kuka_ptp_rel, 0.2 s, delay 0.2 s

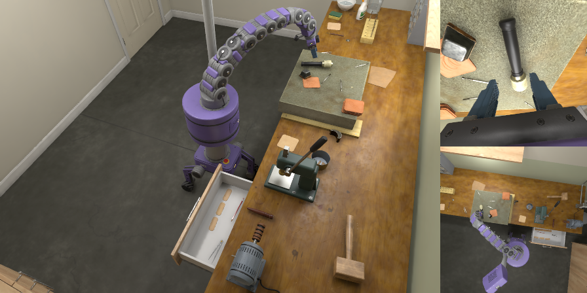R joints -65 19 5 10 -20 22 46, 471 585 981, 34 11 -93, -27 96 1, 56. Torso joints 35. Base. Camera 711 -1135 2198, -31 52 -79, 90 43 -7

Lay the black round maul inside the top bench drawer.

PTP_REL {A1 0.05, A2 -0.06, A3 -0.02, A4 0.13, A5 -0.08, A6 -0.18, A7 0.24}
